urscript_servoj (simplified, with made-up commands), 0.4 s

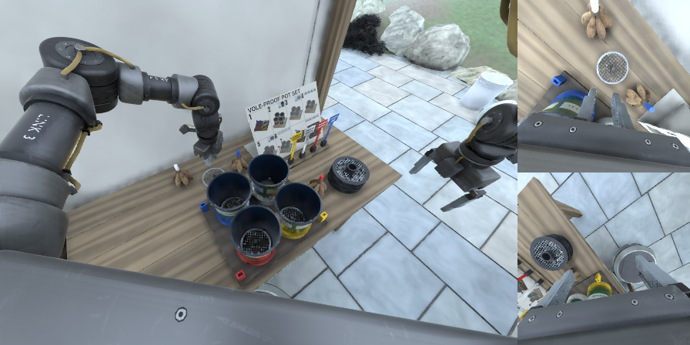R joints 125 -8 131 115 45 18 58, 461 -410 316, 0 0 -100, -94 -34 0, 110. L joints 97 23 -121 86 -68 2 43, 578 267 186, 4 14 -99, 95 -32 0, 28. Torso joints 820. Base. Camera 124 11 748, 60 9 -80, 14 -99 0
right: servoj([2.1825, -0.1405, 2.2922, 2.0135, 0.7832, 0.3109, 1.0180])
right: rq_move(0)
left: servoj([1.6904, 0.4063, -2.1183, 1.4944, -1.1851, 0.0413, 0.7548])
left: rq_move(191)
set_torso([0.820])
set_base([0.000, 0.000, 0.0000])

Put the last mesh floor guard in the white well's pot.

right: servoj([2.1742, -0.1387, 2.2954, 2.0130, 0.7813, 0.3021, 1.0179])
left: servoj([1.5126, 0.3360, -2.2172, 1.1282, -1.0125, 0.0839, 0.5401])
set_torso([0.824])
set_base([0.000, 0.000, 0.0002])
